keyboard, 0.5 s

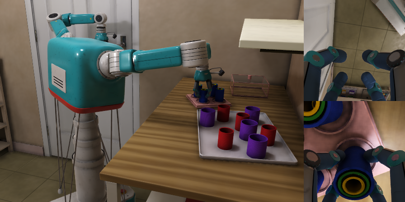R 253 422 1304, 11 99 0, -87 9 -49, 36, tips 0 -25 123, 25 0 122, 0 24 122, -24 0 122. L -318 313 1834, -1 100 0, 59 0 -81, 31, tips 0 23 123, 22 0 123, 0 -22 123, -22 0 123. Base. Camera 474, 0 33 94, 100 -1 0

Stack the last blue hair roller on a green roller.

R> r18 z16 thumb 0 -13 1 index 13 0 1 middle 0 14 1 ring -13 0 1
